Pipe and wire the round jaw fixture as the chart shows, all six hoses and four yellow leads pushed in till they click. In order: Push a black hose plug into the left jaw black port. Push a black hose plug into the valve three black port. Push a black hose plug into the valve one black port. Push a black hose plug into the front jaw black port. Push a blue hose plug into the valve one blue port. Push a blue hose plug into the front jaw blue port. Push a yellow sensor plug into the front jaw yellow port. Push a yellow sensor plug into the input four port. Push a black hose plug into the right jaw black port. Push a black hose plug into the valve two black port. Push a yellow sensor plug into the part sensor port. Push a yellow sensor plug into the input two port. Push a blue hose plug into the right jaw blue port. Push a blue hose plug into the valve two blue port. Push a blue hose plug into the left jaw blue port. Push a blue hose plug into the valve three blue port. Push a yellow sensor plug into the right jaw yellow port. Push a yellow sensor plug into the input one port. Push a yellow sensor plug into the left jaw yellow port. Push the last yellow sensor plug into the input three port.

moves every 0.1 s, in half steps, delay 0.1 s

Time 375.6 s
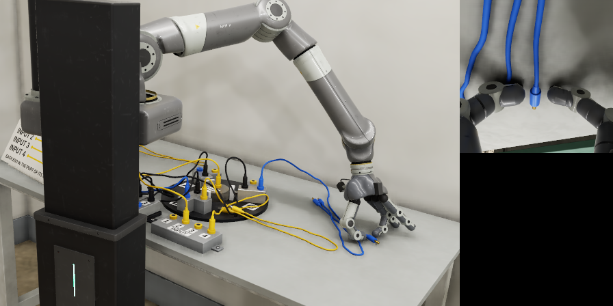C517 R602656584517595473589497546025t500475657i530625656m500523660r470625657e525519620

hold
Rt500504501m500495500
R501504502m500495500
Rt500503501m500495500
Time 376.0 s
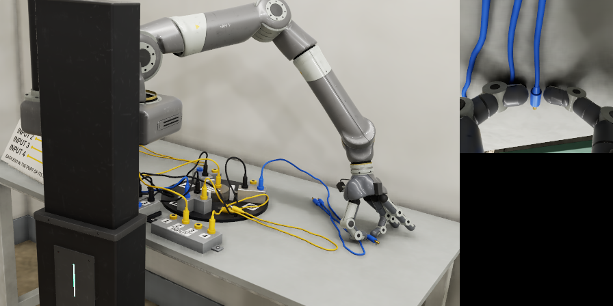C517 R602656584517595473589497546015t500479657i530626656m500517660r470625657e525519620

Rt500504500m500495500
Rm500495500
Rt500499500m500499500
Rt500506497i500496504m500489494r500498502
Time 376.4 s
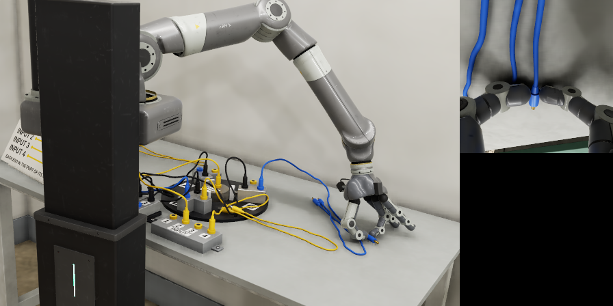C517 R602656584516595473589498546008t500482658i530626656m500513661r470625657e525519620

Rt500512493i500493506m500480487r500495505
Rt500517490m500474482r500491508
Rt500517490i500493506r500491507
Rt500517490i500493506m500474482r500492506
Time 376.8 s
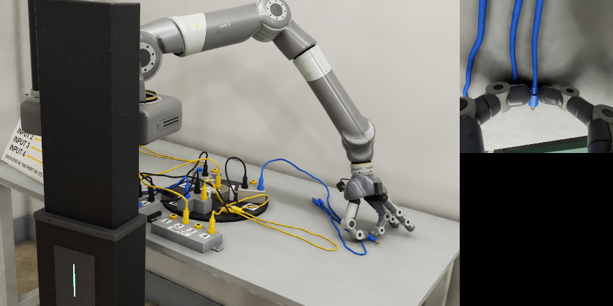C517 R602656585517595474589497546006t500482657i530624658m500511659r470618663e525518619

Rt500517490r500492506
Rt500518490i500493506r500492505
Ri500493506m500473482r500492505
R497486500e492494509
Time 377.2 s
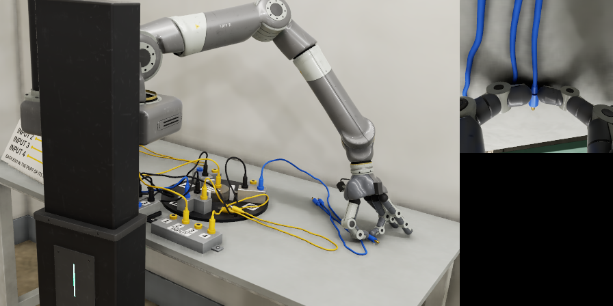C517 R602656585517595474589496546006t500483658i530623658m500512660r470608670e525518619

R495450504500500503500i500493506m500472481r500494503e484466509
R488414516507502505500t500517490i500492506m500474482r500494503
R475394535515504508500t500514492i500492506m500478486r500494503
R459400554522508513500t500516491i500492506m500476484r500495503
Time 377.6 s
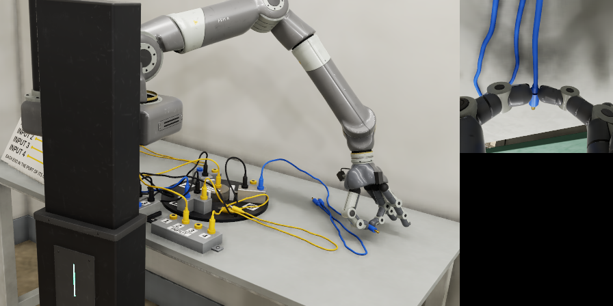C517 R600643587515596477589496545005t500483658i530614666m500512661r470601674e520504618

R448418574526512515500t500517489i500492505m500473481r500496502
R437432586522518513500t500518489i500496502m500472480
R430442593509524508500r500499500
R424448598497528505500r500499500e426462562
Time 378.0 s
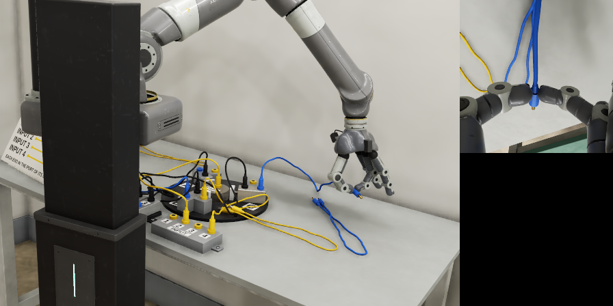C517 R588626604507599492594497535005t500483658i530602674m500512661r470596676e510488619

R421454601487532503500i500506496r500498500e425470560
R418458595481534503500e429476549
R412464590481534503500e428486552
R405470583490536504500e427486547
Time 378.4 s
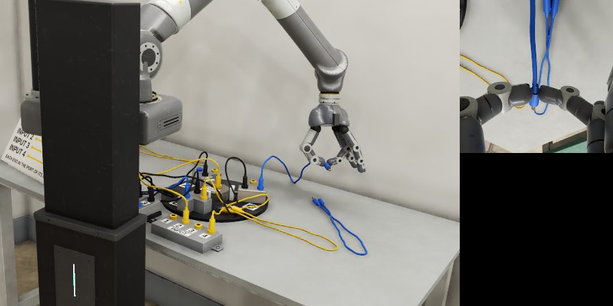C517 R570616625502598482599500512005t500483658i530602674m500512661r470594676e493482631

R394478574500538503500
R388486558511536501500
R384496543524534497500
R396500530527530495500
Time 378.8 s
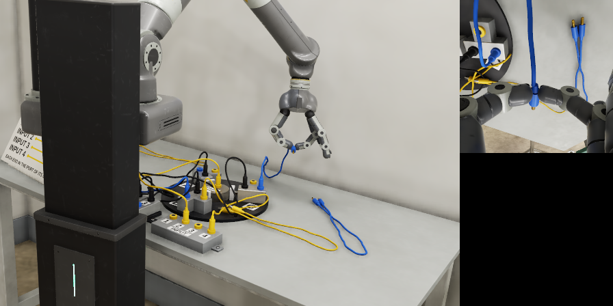C517 R547612640497599486599500484005t500483658i530603674m500512661r470594676e478473632

R422502520522522494500t500516490i500505497m500474482
R454502514513512497500t500518489m500472480
R483500504506506500500t500516490m500474482
R497500500t500513492i500501499m500478486r500497502
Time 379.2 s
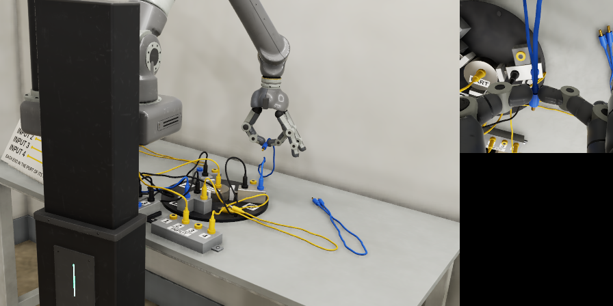C517 R532612645501600500595499470005t500483658i530606672m500512661r470594676e472466627

Rt500510494i500498501m500483490r500495502
Rt500508495i500499500m500485491r500497501
Ri500498501r500501500 B498500501
Ri500497501r500503499 B491500504
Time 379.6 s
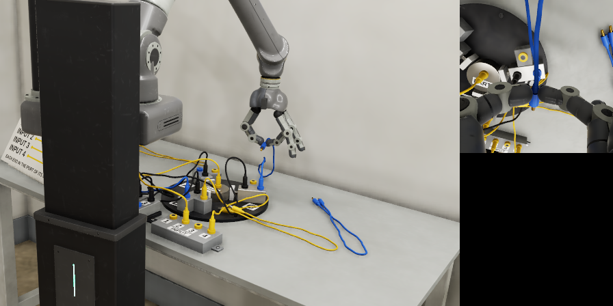C517 R532612645500600500595500470005t500483658i530605672m500512661r470590678e472466627

Rt500509495i500496502r500503499 B481500509
B471500513
Ri500496502 B461499517
B453499520
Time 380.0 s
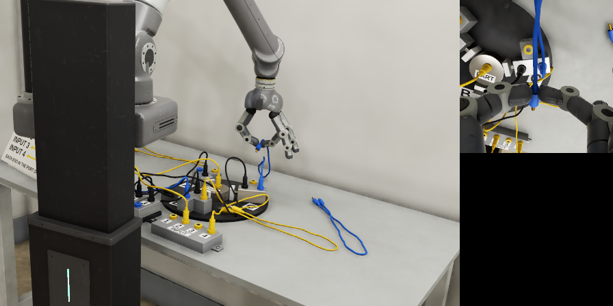C517 R526612639500600500596500473005t500483658i530601674m500512661r470593677e465466617

R497498500 B447499522
Ri500497501 B441499525
B437498528
B434498529
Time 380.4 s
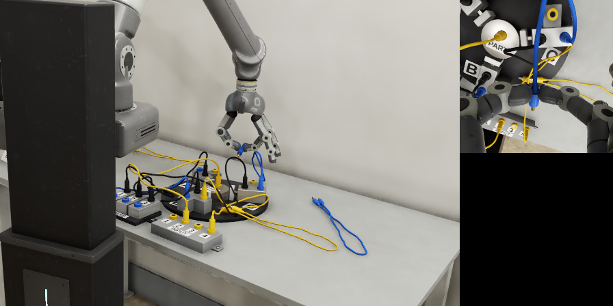C517 R510612623500600500598500480005t500483658i530597676m500512661r470594677e450466596

Ri500498501 B433498529
B434498528
B436498528
B439499526
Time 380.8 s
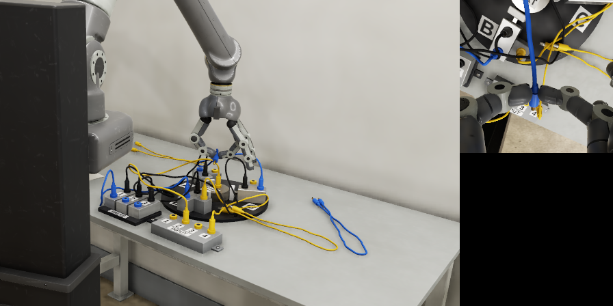C517 R493612602500600500599500489005t500483658i530595676m500512661r470594677e436466569

B445499524
B451499522
B459499519
R501502502 B467499514
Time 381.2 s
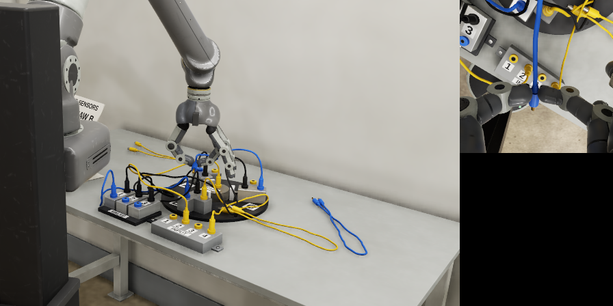C517 R481612584500600500600500496005t500483658i530595677m500512661r470594677e427466549

B477500509
B487500504
hold
R501500502
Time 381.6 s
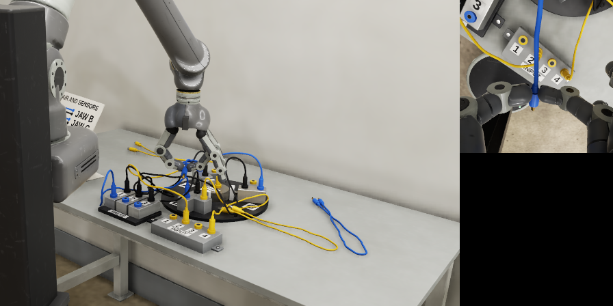C517 R477612576500600500600500499005t500483658i530595677m500512661r470594677e425466543

hold
hold
R498466501502502499500 B500500500
R493436508505504498500
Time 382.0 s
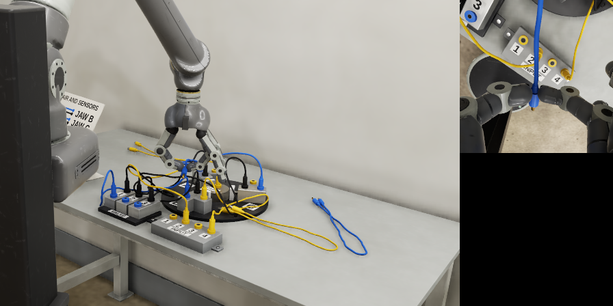C517 R477611577500600500600500499005t500483658i530595677m500512661r470594677e424465541

R474444525518514492500t500510494m500484490r500501500
R456474539527524488500t500512493m500482488
R445508544530524484500t500513492m500479486
R442532542529520481500t500515491m500477484
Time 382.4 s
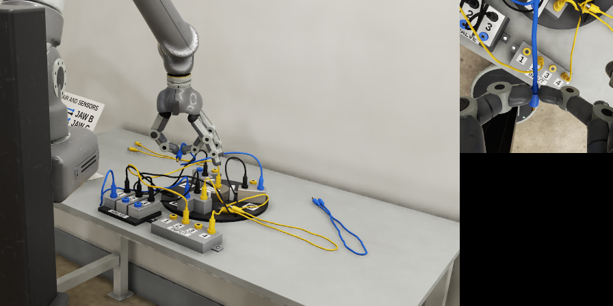C517 R471602584508599515599494486005t500483658i530595677m500512661r470595677e417458532

R443540534527518481500t500516490m500474482
R442536526522514481500t500518489m500472480
R444530521520510480500e523506507
R439528521519508483500e514514520
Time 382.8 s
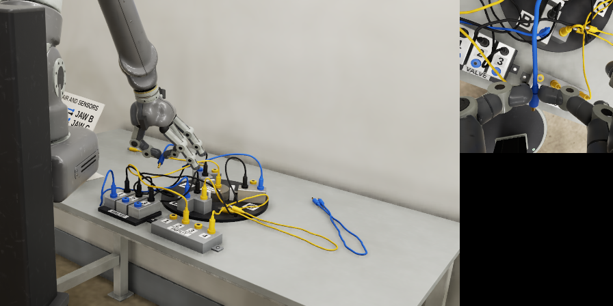C517 R459610591525592530595484472005t500483658i530594677m500512661r470595677e417458533

R435528525523506483500e499524536
R429530528527502481500
R427532524530500480500
R439526521535498484500
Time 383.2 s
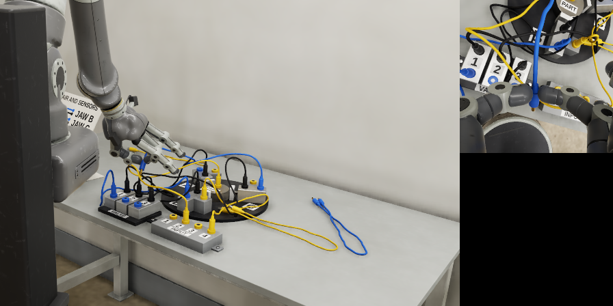C517 R445616597538581544591476465005t500483658i530594677m500512661r470595677e414466544

R456520515539494489500
R471516513542492492500
R483514510542490496500
R491510509544490500500
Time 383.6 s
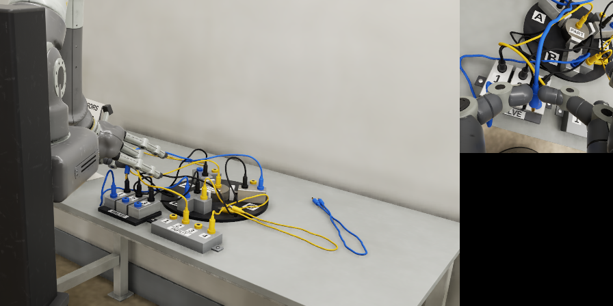C517 R436620601542562566590480462005t500483658i530594677m500512661r470595677e410480558

R498514505543492503500
R500524504540492502500
R500530504539494500500
R499544503533496500500
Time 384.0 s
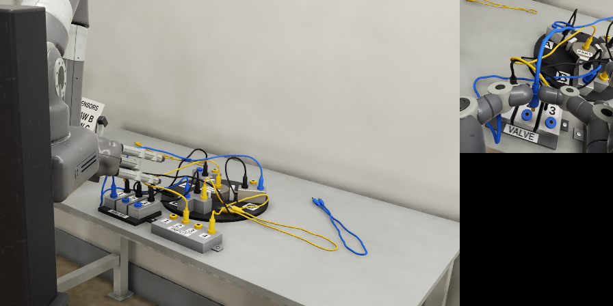C517 R435623603537540584593493463005t500484658i530594677m500512661r470595677e410503571

R500558500524496500500
R504546500
R504522500
R504506500502502499500
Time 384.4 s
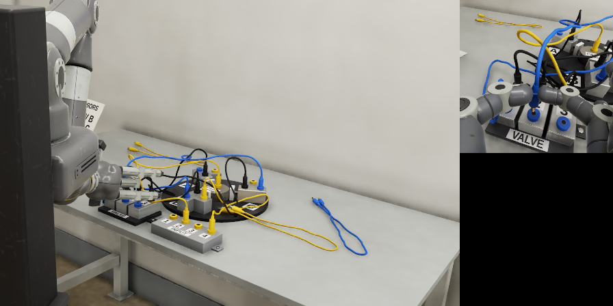C517 R434631603535528590593498464005t500484658i530594677m500512661r470595677e410521577

hold
hold
R501500502
hold
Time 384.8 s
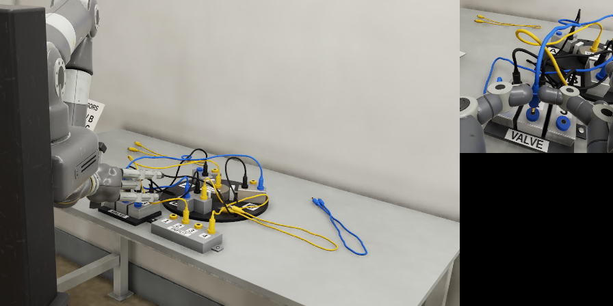C517 R435632603535527590593498464005t500483658i530594677m500512661r470595677e410521577

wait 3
R500508500506500495500t500515491i500497501m500476484r500497501
R497516499509500491500t500512493i500495502m500481488r500495502
R499518503506500495500t500511493i500496501m500482489r500496501
R502514505t500513492i500499500m500479487r500499500
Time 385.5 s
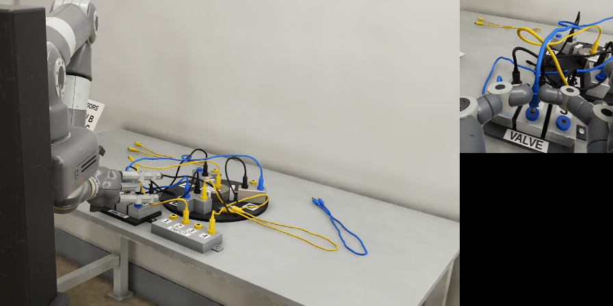C517 R434634603536522591593496464005t500483659i530591678m500512661r470592678e409528578

R504510505t500515491i500502499m500477485r500502499
R502510504t500516490i500503499m500474483
R499514503t500518488i500503499m500472480r500502499
R500518500m500471479
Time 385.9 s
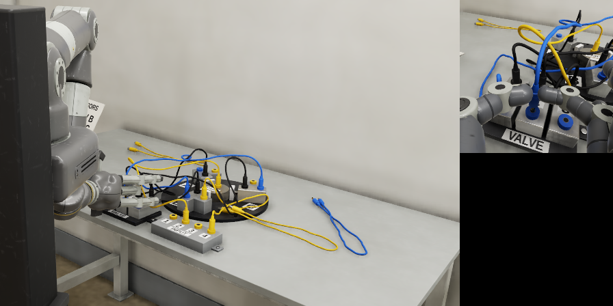C517 R435636604536521591593497464005t500483659i530592677m500512661r470593677e409530578

R499518498r500501500
R499516498
R500516500
R500516500
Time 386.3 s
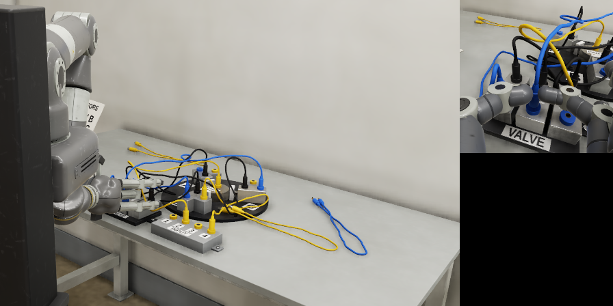C517 R435638604536521591593497464005t500483659i530593677m500512661r470595676e408533579

R500512500
hold
hold
R499506498t500516490i500504498m500474482r500502499
R499502498t500507494i500515492m500487490r500514492
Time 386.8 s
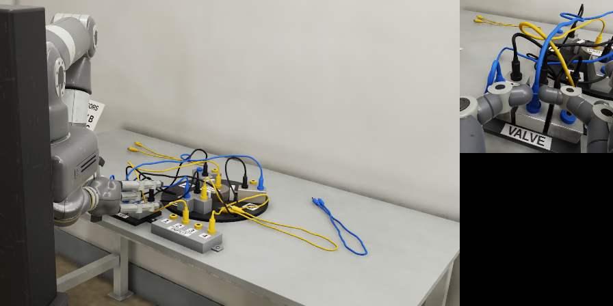C517 R435639604536521591593497464005t500483659i530594677m500512661r470595676e408533579

Rt500496499i500517491m500504497r500522487
Rt500492501i500522486m500510499r500522486
Rt500492501i500519487m500511500r500518487
Rt500494500r500511491
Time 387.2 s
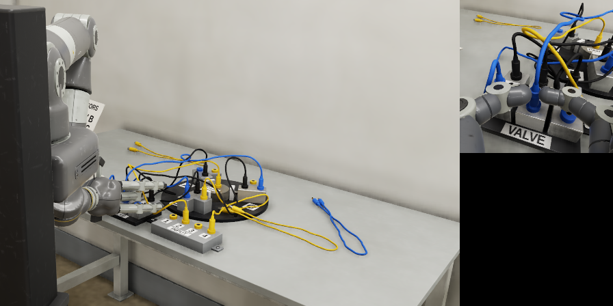C517 R435639603536522591593497464014t500479658i530614665m500517659r470617663e408533579

Rt500496499i500507494m500503500
Rr500501499
Rm500499500r500501499
R498500496
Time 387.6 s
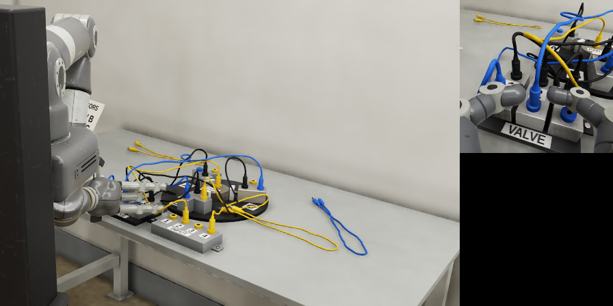C517 R435639603536521591593497464024t500475657i530624657m500522660r470623658e408533579

R491496475
R482488451t500500501
R478474442498502501500t500501501e484496498
R484462446495506502500e492470497
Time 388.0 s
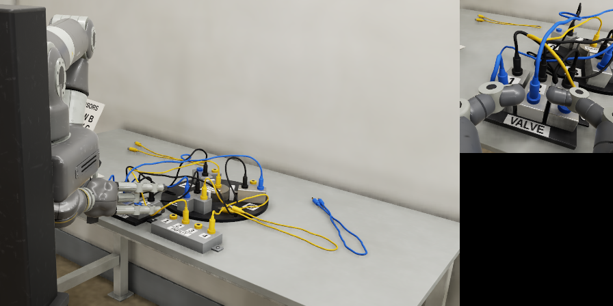C517 R432637596536522591593497464024t500474658i530624657m500522660r470623659e406533579

R502466462483518512500
R518478477471526519500t500501500
R526494488467528524500
R526508495467528528500r500503497
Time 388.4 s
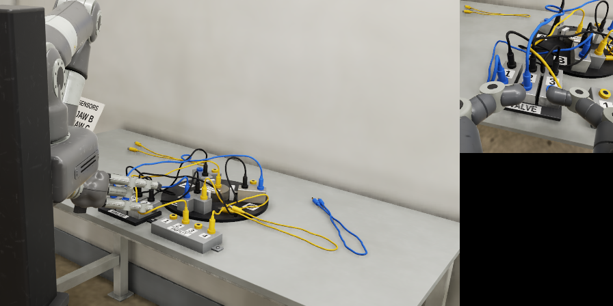C517 R433632588545539580587499451023t500476658i530624657m500522660r470623659e418514575

R527514497467526530500
R529512496468524532500r500504496
R530506493469520534500r500506494
R530496489469512534500r500507493
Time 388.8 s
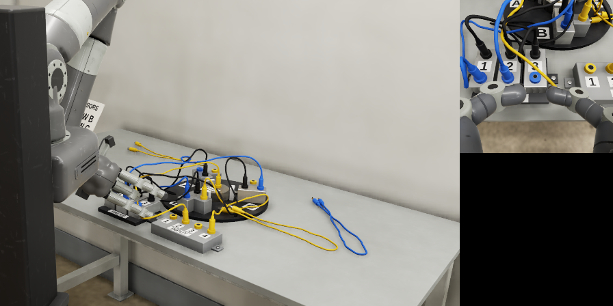C517 R440635588547566559576505435023t500476658i530624657m500522660r470621661e436494564

R529488482471506533500r500508491
R530480478474502534500r500509490
R529470472475496531500r500510489
R530462465477488526500r500509490e539424397
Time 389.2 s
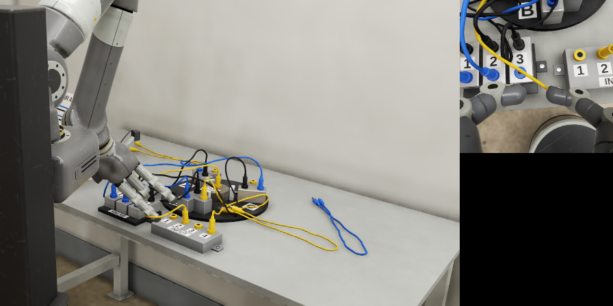C517 R446632584530585544573509433023t500476658i530624657m500522660r470620661e448475544

R532458459476486524500r500509489e526432401
R543458444474484520500r500510488e498434409
R554456430471482519500r500516482e472440423
R560454414470482516500r500521477
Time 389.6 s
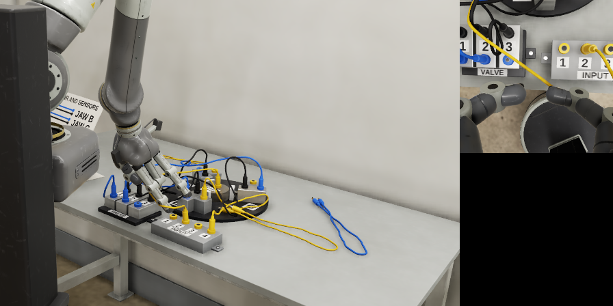C517 R453624575510595531582510444023t500476658i530624657m500522660r470615665e450462524

R570454407471482509500r500520477
R575460403471482504500r500516480
R580464394470484501500r500518479e464478479
R576466391472490497500r500522475e469484485
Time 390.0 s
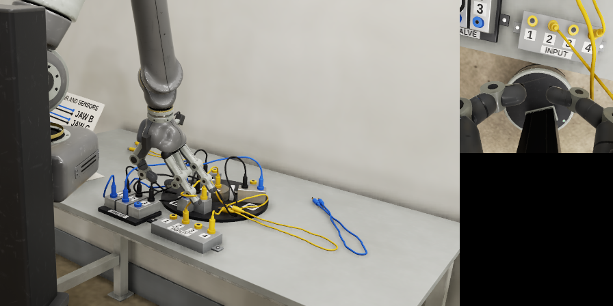C517 R467615557498599514591508460023t500476658i530624657m500522660r470612667e445455514

R566470403475498494500r500529470e468486497
R537478446483498492500r500506494
R513496485489500494500r500495505
R504502500r500493507
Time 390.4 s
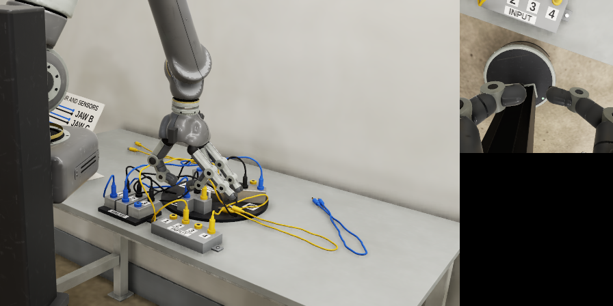C517 R478609540499600502593502465023t500476658i530624657m500522660r470631650e441453512

hold
Rr500501499
hold
hold
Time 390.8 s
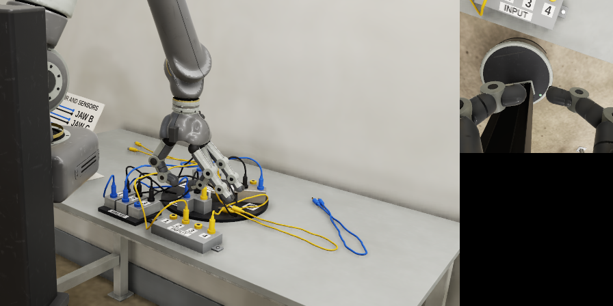C517 R478609540500600500593500464023t500476658i530624657m500522660r470623659e441453513

Rr500503497
Rr500502498
B502500503
B510500512
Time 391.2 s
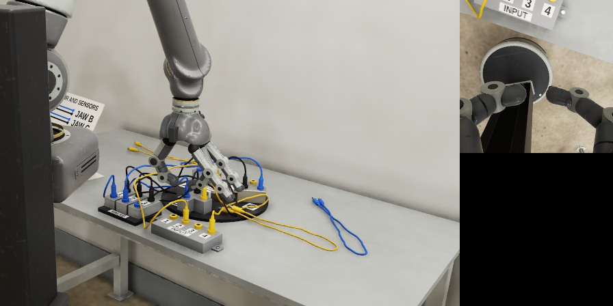C517 R478609541500600500593500464023t500476658i530624657m500522660r470623658e440453514

B521500525
B531501538
R498502505 B540502550
B548503558
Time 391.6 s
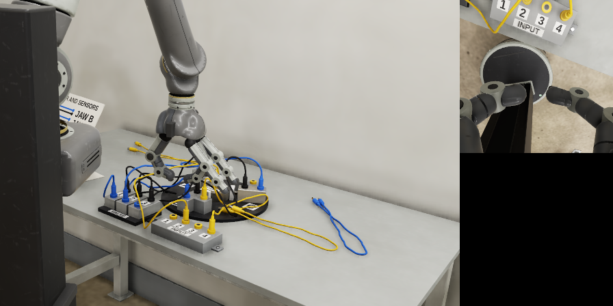C517 R472610557500600500596500473023t500476658i530624657m500522660r470623659e436453529

R499500503 B555503564
B559504569
B561504574
B561504573
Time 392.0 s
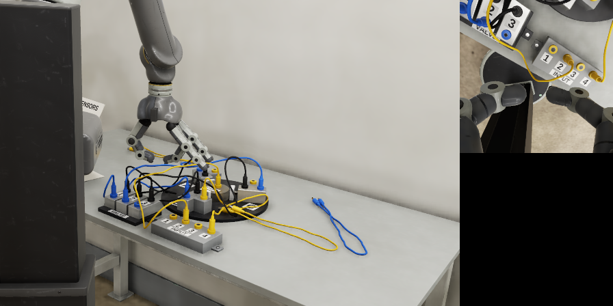C517 R453610593500600500600500493023t500476658i530624657m500522660r470623659e423453559

B559504570
B556504567
B550503559
B543502550
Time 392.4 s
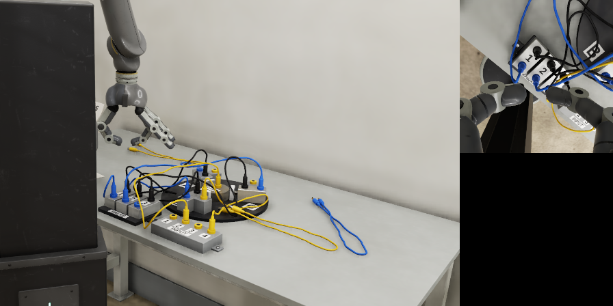C517 R426610624500600500599500515023t500476658i530624657m500522660r470623659e404453584

B534502540
B524501529
B513501514
R505498497
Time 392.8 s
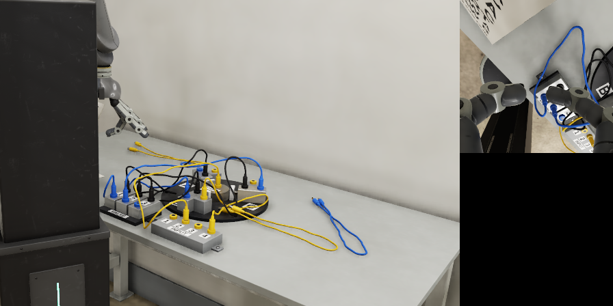C517 R409610639500600500597500525023t500476658i530624657m500522660r470623659e394453594

B500501496
B501501489
B503501481
B504501474
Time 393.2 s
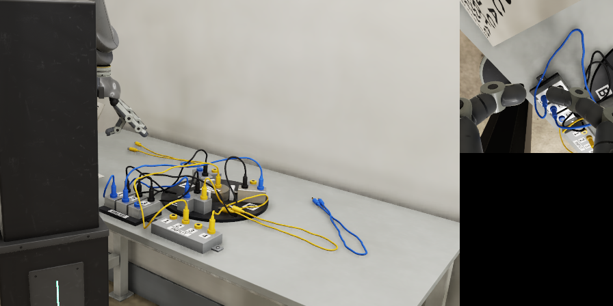C517 R411609638500600500597500523023t500476658i530624657m500522660r470623659e396453595

B505501468
R502500498 B506500461
B507500455
B508500450
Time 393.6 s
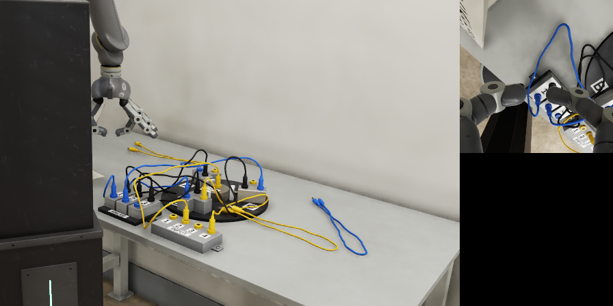C517 R421609639500600500599500513023t500476658i530624657m500522660r470623659e401453597

B509500445
B510500439
B511500434
B511500430
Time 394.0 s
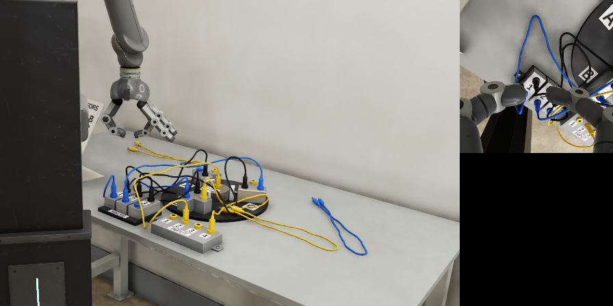C517 R436610637500600500600500496023t500476658i530624657m500522660r470623659e410453599

R502500500 B512500426
R502500500500502500500 B512500422
R500500500 B513500419
B513500417
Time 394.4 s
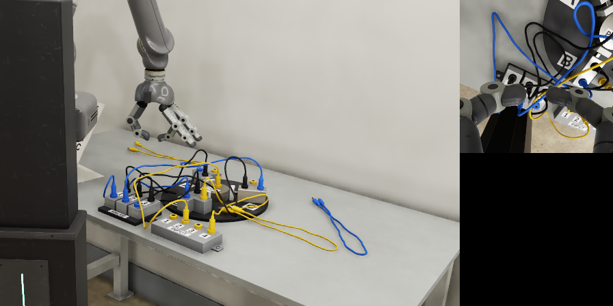C517 R455610631500600500596500473023t500476658i530624657m500522660r470623659e421453600

B514499414
B514499412
B514499413
B514499413
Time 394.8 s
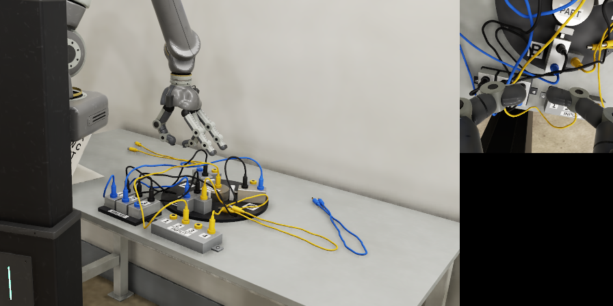C517 R474610619500600500586500450023t500476658i530624657m500522660r470623659e434453597

B514499414
B514499415
B513499416
B513499419
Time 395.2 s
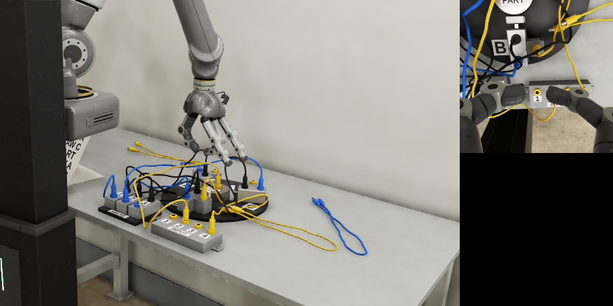C517 R489610603500600500571500430023t500476658i530624657m500522660r470623659e445453592

B513499422
B512499426
B511499429
B511500434
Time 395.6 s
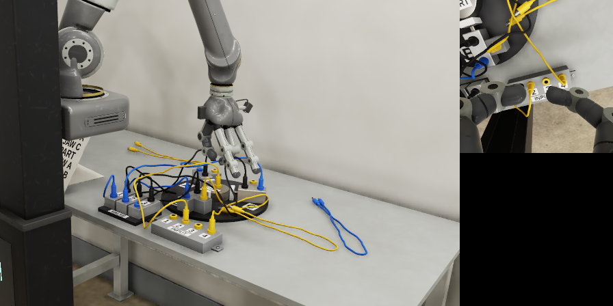C517 R499610585500600500553500415023t500476658i530624657m500522660r470623659e453453585

B510500439
B509500443
B508500449
B508500456
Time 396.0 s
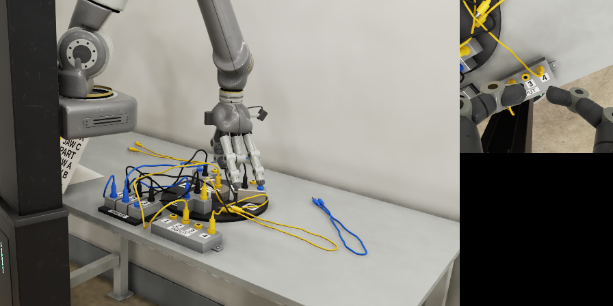C517 R504610570500600500537500407023t500476658i530624657m500522660r470623659e459453578

B507500462
B505500468
R499500502 B504500475
B503500483
